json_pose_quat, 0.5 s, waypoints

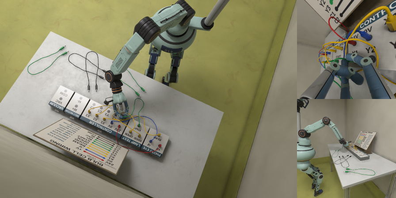R 590 -275 88, 81 33 -48, -45 -16 -88, 14, tips 0 28 99, 8 1 146, -9 -1 146. Base. Camera 933 -253 1531, -31 8 -95, -9 99 11
{"arm": {"position": [0.590, -0.275, 0.088], "rotation": [0.426, -0.708, 0.488, -0.281], "gripper": 0.014, "thumb": [0.000, 0.028, 0.099], "index": [0.008, 0.001, 0.146], "middle": [-0.009, -0.001, 0.146]}, "base": [0.000, 0.000, 0.000]}

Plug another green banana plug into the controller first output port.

{"arm": {"position": [0.590, -0.275, 0.096], "rotation": [0.425, -0.709, 0.489, -0.279], "gripper": 0.015, "index": [0.012, 0.010, 0.146], "middle": [-0.015, 0.007, 0.147]}}
